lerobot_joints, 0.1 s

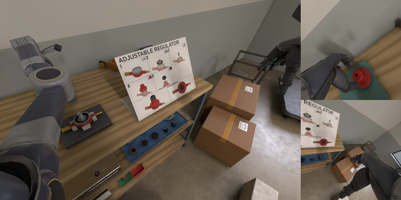R joints 47 96 -37 93 71 -115 34, 481 -256 292, 0 0 -100, 100 0 0, 96, tips 15 -12 123, 21 106 124, 4 106 125, -13 107 122, -28 104 102. L joints 33 93 81 20 -78 -60 -6, 596 682 92, 0 0 -100, -67 -74 0, 54, tips 15 -12 124, 24 -81 125, 7 -81 125, -10 -40 66, -21 -39 59. Torso joints 490. Base. Head 12 44. Camera 114 18 495, 70 15 -70, 21 -98 0
{"right_j1.pos": 47.1, "right_j2.pos": 96.1, "right_j3.pos": -36.6, "right_j4.pos": 93.2, "right_j5.pos": 70.7, "right_j6.pos": -115.2, "right_j7.pos": 34.2, "right_grip.pos": 100, "right_thumb_x.pos": 14.9, "right_thumb_y.pos": -12.0, "right_thumb_z.pos": 123.1, "right_index_x.pos": 21.1, "right_index_y.pos": 105.6, "right_index_z.pos": 124.2, "right_middle_x.pos": 3.9, "right_middle_y.pos": 106.3, "right_middle_z.pos": 125.3, "right_ring_x.pos": -12.5, "right_ring_y.pos": 106.7, "right_ring_z.pos": 121.6, "right_little_x.pos": -28.1, "right_little_y.pos": 104.4, "right_little_z.pos": 102.2, "left_j1.pos": 33.4, "left_j2.pos": 93.5, "left_j3.pos": 80.5, "left_j4.pos": 19.7, "left_j5.pos": -78.2, "left_j6.pos": -59.6, "left_j7.pos": -6.2, "left_grip.pos": 56, "left_thumb_x.pos": 14.7, "left_thumb_y.pos": -12.3, "left_thumb_z.pos": 124.2, "left_index_x.pos": 23.8, "left_index_y.pos": -80.9, "left_index_z.pos": 125.1, "left_middle_x.pos": 6.6, "left_middle_y.pos": -80.9, "left_middle_z.pos": 125.2, "left_ring_x.pos": -9.9, "left_ring_y.pos": -40.2, "left_ring_z.pos": 66.0, "left_little_x.pos": -21.1, "left_little_y.pos": -38.8, "left_little_z.pos": 59.5, "t1.pos": 489.6, "forward.pos": 0.0, "left.pos": 0.0, "turn_left.pos": 0.0, "pan.pos": 12.1, "tilt.pos": 44.1}

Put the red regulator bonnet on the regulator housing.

{"right_j1.pos": 47.1, "right_j2.pos": 96.1, "right_j3.pos": -36.6, "right_j4.pos": 93.2, "right_j5.pos": 70.6, "right_j6.pos": -115.2, "right_j7.pos": 34.2, "right_grip.pos": 100, "right_thumb_x.pos": 14.9, "right_thumb_y.pos": -12.0, "right_thumb_z.pos": 123.1, "right_index_x.pos": 21.1, "right_index_y.pos": 105.6, "right_index_z.pos": 124.3, "right_middle_x.pos": 3.9, "right_middle_y.pos": 106.3, "right_middle_z.pos": 125.3, "right_ring_x.pos": -12.6, "right_ring_y.pos": 106.7, "right_ring_z.pos": 121.6, "right_little_x.pos": -28.1, "right_little_y.pos": 104.3, "right_little_z.pos": 102.2, "left_j1.pos": 32.8, "left_j2.pos": 92.8, "left_j3.pos": 80.6, "left_j4.pos": 20.9, "left_j5.pos": -77.8, "left_j6.pos": -59.1, "left_j7.pos": -6.8, "left_grip.pos": 56, "left_thumb_x.pos": 14.8, "left_thumb_y.pos": -12.4, "left_thumb_z.pos": 124.3, "left_index_x.pos": 23.8, "left_index_y.pos": -81.0, "left_index_z.pos": 125.1, "left_middle_x.pos": 6.6, "left_middle_y.pos": -81.0, "left_middle_z.pos": 125.1, "left_ring_x.pos": -10.0, "left_ring_y.pos": -40.9, "left_ring_z.pos": 66.1, "left_little_x.pos": -21.3, "left_little_y.pos": -39.1, "left_little_z.pos": 58.8, "t1.pos": 489.5, "forward.pos": 0.1, "left.pos": 0.1, "turn_left.pos": 0.0, "pan.pos": 12.1, "tilt.pos": 44.0}
